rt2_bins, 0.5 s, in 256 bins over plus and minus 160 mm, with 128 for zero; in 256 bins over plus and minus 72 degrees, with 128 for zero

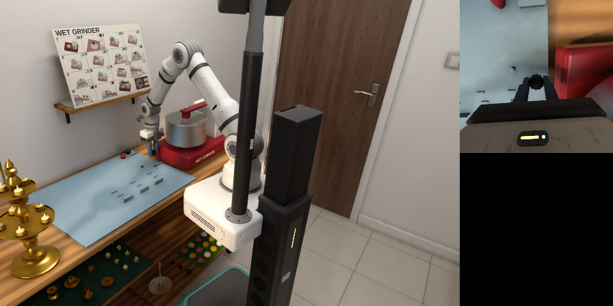R 603 47 856, 0 0 -100, 21 -98 0, 28. Base. Camera -656 809 1611, 62 -64 -46, -69 -72 6

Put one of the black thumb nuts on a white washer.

0 150 109 215 128 128 143 253 128 128 128
